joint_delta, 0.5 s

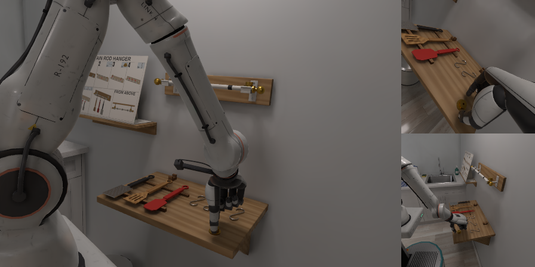R joints 17 14 132 67 32 -125, 534 -26 39, 1 -1 -100, 85 53 0, 27, tips 21 32 177, 21 100 178, 9 62 105, -14 57 94, -30 55 85. Torso joints 574. Base. Camera -42 -453 448, 73 65 -20, 67 -74 7

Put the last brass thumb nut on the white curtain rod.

R501518499534496463501t500500500i499500500m500499499r500500500l500500500 B500500500
